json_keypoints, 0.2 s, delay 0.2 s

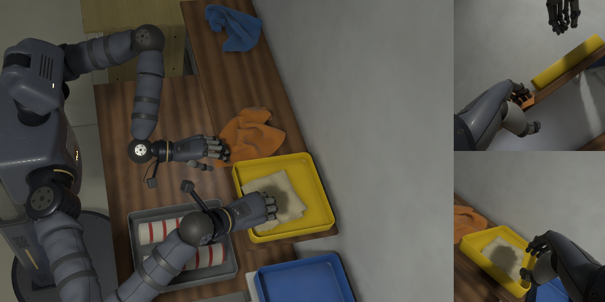R 549 -356 1347, 45 20 -87, 86 19 48, 35, tips 15 22 124, 21 72 125, 4 72 125, -13 73 122, -27 74 109. L 515 -144 1224, 76 -13 -63, -62 11 -77, 53, tips 15 -14 124, 21 -82 125, 4 -81 125, -13 -81 122, -27 -83 109. Base. Camera 227 -818 2424, 23 50 -84, 96 -23 12
{"right": {"points": [495.6, -379.4, 1452.0, 525.6, -361.0, 1334.0, 573.0, -350.6, 1360.6], "thumb": [14.7, 21.8, 124.1], "index": [21.0, 72.0, 125.3], "middle": [3.9, 72.2, 125.5], "ring": [-12.8, 73.0, 121.9], "little": [-27.4, 74.5, 109.2]}, "left": {"points": [423.4, -127.6, 1300.1, 492.4, -139.7, 1196.1, 537.7, -147.5, 1252.4], "thumb": [14.6, -13.9, 124.4], "index": [21.1, -81.8, 125.2], "middle": [4.1, -81.4, 125.2], "ring": [-12.6, -80.8, 121.6], "little": [-27.2, -82.7, 109.2]}, "base": [0.0, 0.0, 0.000]}

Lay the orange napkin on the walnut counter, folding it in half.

{"right": {"points": [496.9, -379.3, 1451.6, 526.7, -360.9, 1333.5, 574.2, -350.5, 1360.1], "thumb": [14.9, 22.3, 124.2], "index": [21.0, 71.4, 125.3], "middle": [4.0, 71.6, 125.4], "ring": [-12.8, 73.1, 121.8], "little": [-27.5, 75.0, 109.2]}, "left": {"points": [425.8, -127.7, 1295.0, 497.4, -139.9, 1194.9, 535.2, -146.6, 1240.5], "thumb": [15.6, -24.9, 123.4], "index": [20.7, -76.1, 125.5], "middle": [3.9, -77.2, 125.0], "ring": [-12.6, -76.8, 121.6], "little": [-27.2, -78.7, 109.2]}, "base": [0.1, 0.0, 0.000]}
